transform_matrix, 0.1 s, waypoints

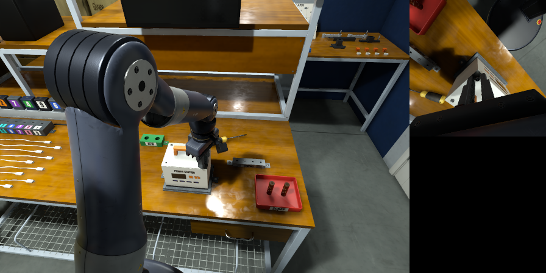R 459 -108 149, 0 1 -100, -89 46 1, 15. Base. Camera -9 -187 710, 72 11 -68, 13 -99 -3
matrix: -0.456 -0.890 -0.003 0.459 -0.890 0.456 0.015 -0.108 -0.012 0.009 -1.000 0.149; gripper: 0.015
base: 0.000 0.000 0.000

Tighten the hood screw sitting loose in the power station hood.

matrix: 0.278 -0.961 -0.013 0.459 -0.961 -0.278 0.009 -0.108 -0.012 0.010 -1.000 0.149; gripper: 0.014
base: 0.001 0.000 0.000
